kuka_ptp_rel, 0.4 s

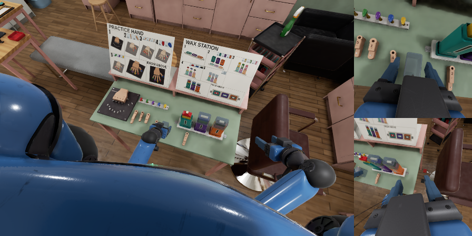R joints 32 -16 144 33 -98 -40, 397 -271 300, 62 25 -74, 37 -93 0, 59. L joints -2 -25 107 -1 -42 2, 414 209 65, 64 0 -77, -1 -100 0, 68. Torso joints 796. Base. Camera 90 19 902, 43 14 -89, 31 -95 0

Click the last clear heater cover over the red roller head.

R: PTP_REL {A1 0.18, A2 -0.10, A3 0.07, A4 0.10, A5 -0.04, A6 -0.13}
L: PTP_REL {A1 -0.17, A2 1.21, A3 -3.11, A4 -0.25, A5 1.92, A6 0.35}
L: GRIP(27.9)
